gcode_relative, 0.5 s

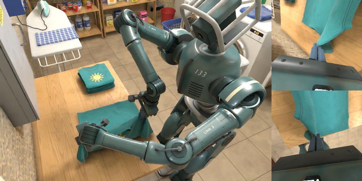R 325 -41 175, 18 -24 -95, -4 -97 24, 2. L 601 -42 163, 6 -61 -79, -11 78 -61, 3. Base. Camera 622 536 928, -31 -67 -68, -91 42 0

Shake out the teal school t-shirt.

T1 G91 G1 X0.3 Y0.0 Z-14.9 A0.0 B0.0 C0.0 S0.0
T2 G91 G1 X0.1 Y-0.2 Z-14.8 A0.0 B0.0 C0.0 S4.8
